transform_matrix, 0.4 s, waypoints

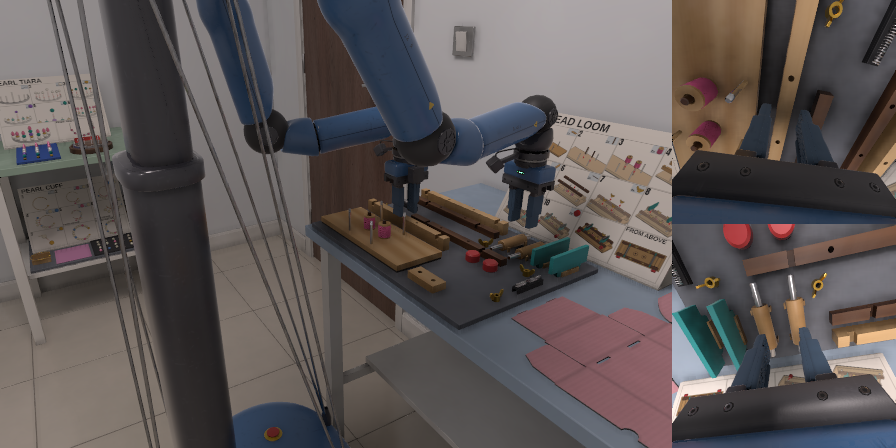R 584 -150 89, 0 0 -100, 1 100 0, 37. L 451 89 63, 0 0 -100, 100 -1 0, 32. Base. Camera -270 -829 515, 46 80 -39, 86 -51 -2
right matrix: -1.000 0.007 -0.001 0.584 0.007 1.000 0.000 -0.150 0.001 0.000 -1.000 0.089; gripper: 0.037
left matrix: 0.006 1.000 -0.001 0.451 1.000 -0.006 -0.003 0.089 -0.003 -0.001 -1.000 0.063; gripper: 0.032
base: 0.000 0.000 0.000

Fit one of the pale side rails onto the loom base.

right matrix: -1.000 -0.001 0.003 0.584 -0.001 1.000 -0.003 -0.149 -0.003 -0.003 -1.000 0.089
left matrix: -0.003 1.000 -0.002 0.452 1.000 0.003 -0.001 0.089 -0.001 -0.002 -1.000 0.033
base: 0.000 -0.001 0.000
